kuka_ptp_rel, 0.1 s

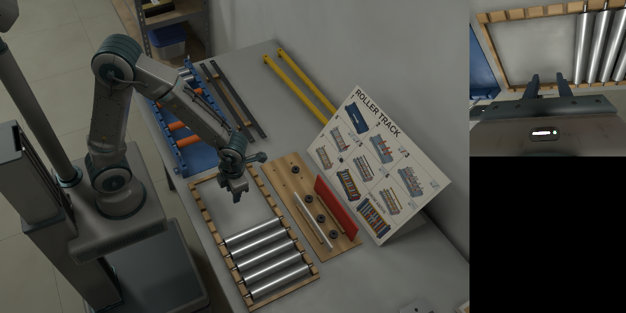R joints -1 12 -33 129 10 42 -40, 378 -174 918, 0 1 -100, 2 -100 -1, 35. Torso joints 463. Base. Camera 110 -785 1967, 25 56 -79, 91 -41 0

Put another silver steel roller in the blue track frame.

PTP_REL {A1 2.92, A2 1.56, A3 -0.08, A4 -2.04, A5 1.05, A6 0.82, A7 -3.46}
